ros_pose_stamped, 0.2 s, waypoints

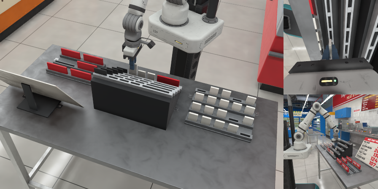R 515 90 122, 0 1 -100, 94 34 1, 7. Base. Camera 1303 768 957, -56 -44 -70, -64 77 3
pose: {position: {x: 0.5148, y: 0.0904, z: 0.1215}, orientation: {x: -0.574, y: -0.819, z: -0.005, w: 0.003}}
gripper: {position: 0.0073}
base: {forward: 0.0000, left: 0.0000, turn_left: 0.000}

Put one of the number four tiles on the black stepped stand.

pose: {position: {x: 0.5246, y: 0.0712, z: 0.1087}, orientation: {x: -0.574, y: -0.819, z: -0.002, w: 0.001}}
gripper: {position: 0.0003}
base: {forward: 0.0003, left: 0.0000, turn_left: 0.000}
